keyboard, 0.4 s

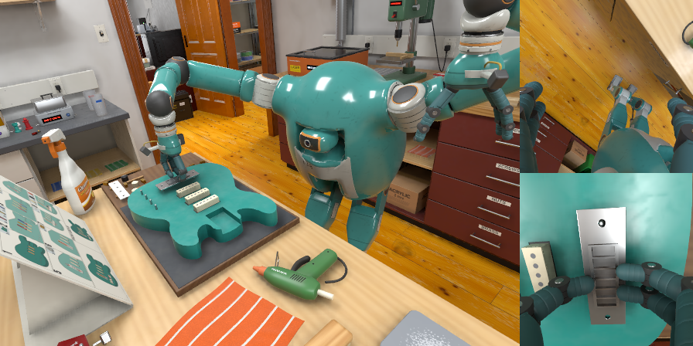R -303 455 850, -2 100 -1, -62 0 78, 20, tips 0 -20 130, 12 17 131, -12 17 131. L 361 263 570, 0 100 0, -99 0 13, 126, tips 0 75 145, 12 -74 147, -12 -74 147. Base. Camera 1397, -5 48 88, 99 11 0

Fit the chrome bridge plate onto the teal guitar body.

R> f8 x15
